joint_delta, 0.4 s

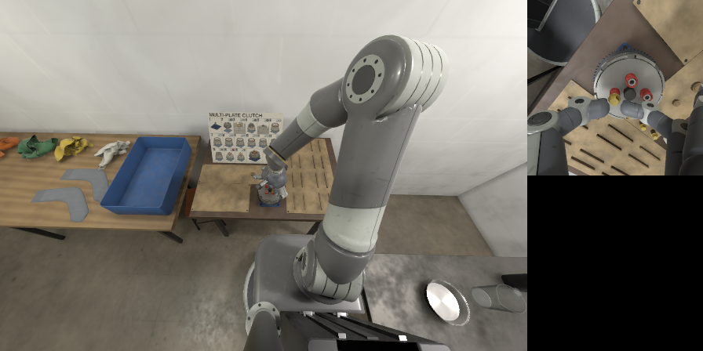R joints 11 27 32 134 -41 30 2, 421 120 117, 1 0 -100, 77 64 0, 13, tips 0 -19 158, 30 117 164, 0 17 160, -30 125 157. Torso joints 844. Camera 10 159 874, 55 1 -84, 3 -100 0

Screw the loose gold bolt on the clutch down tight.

R603537616502374544072499t500500500i500508494m500500500r500500500
